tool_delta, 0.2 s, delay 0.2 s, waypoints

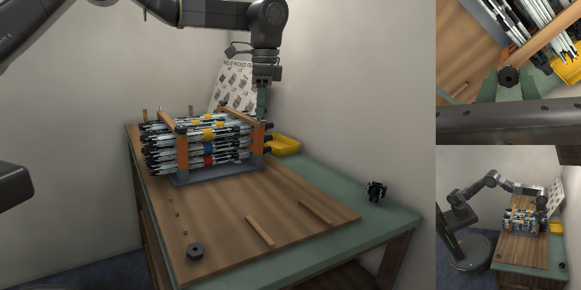R 115 154 640, 0 100 0, 22 0 98, 31. Base. Camera 343, 0 37 93, 100 -1 0

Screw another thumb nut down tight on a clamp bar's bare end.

R500500508500500501490 B500500500
